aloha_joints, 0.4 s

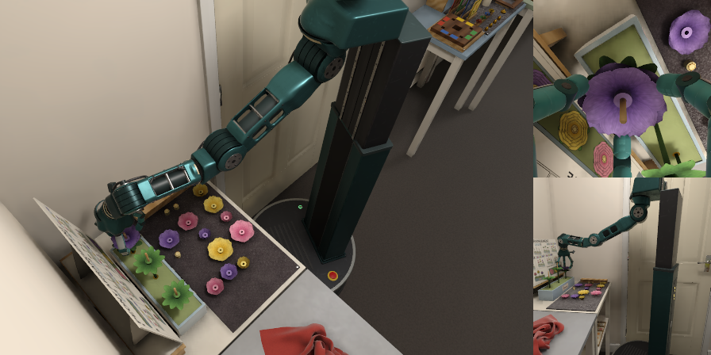R joints -17 55 44 -32 -74 -126, 676 124 165, 0 0 -100, -82 57 0, 69, tips 0 -42 152, 37 22 152, -38 22 152. Torso joints 732. Base. Camera 535 765 1249, -23 -53 -81, -94 34 5
[-0.295, 0.952, 0.772, -0.550, -1.293, -2.202, 0.47, 0.000, -0.042, 0.152, 0.037, 0.022, 0.152, -0.038, 0.022, 0.152, 0.732, 0.000, 0.000, 0.000]

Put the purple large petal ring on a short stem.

[-0.295, 0.950, 0.754, -0.555, -1.272, -2.189, 0.48, 0.000, -0.043, 0.152, 0.039, 0.022, 0.152, -0.039, 0.023, 0.152, 0.732, 0.000, 0.000, 0.000]
